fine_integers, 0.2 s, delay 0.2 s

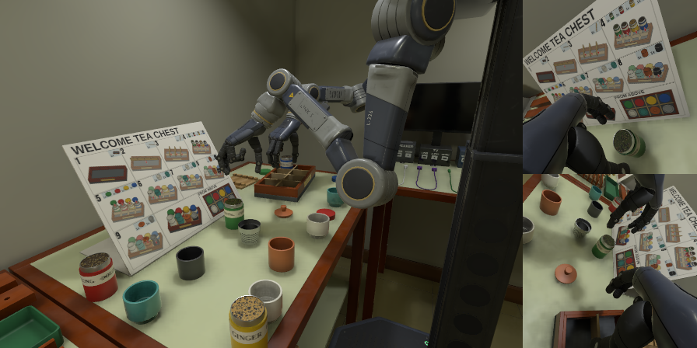R 417 15 133, -1 -1 -100, 38 93 -1, 67, tips 15 5 125, 23 88 125, 6 88 125, -10 40 66, -21 39 60. L 448 217 159, 0 -1 -100, -88 -47 0, 67, tips 15 -6 125, 24 -88 126, 6 -88 126, -10 -40 66, -22 -39 59. Base. Camera 41 809 368, 48 -82 -30, -87 -50 -3
41693,1464,13265,-6005,-30785,102,6724,1487,542,12466,2325,8754,12539,646,8777,12534,-1003,4019,6571,-2147,3866,5984,44831,21698,15868,26875,-16191,99,6659,1522,-611,12456,2428,-8753,12551,612,-8789,12576,-963,-3993,6598,-2170,-3939,5938,0,0,0

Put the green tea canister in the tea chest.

43502,11463,13228,-6031,-30819,13,6703,1494,529,12454,2323,8773,12539,640,8755,12530,-1008,4011,6575,-2121,3866,5984,43248,31765,15855,28866,-12323,38,6671,1526,-605,12456,2426,-8770,12551,609,-8806,12578,-965,-3985,6598,-2157,-3940,5945,-2,-3,1
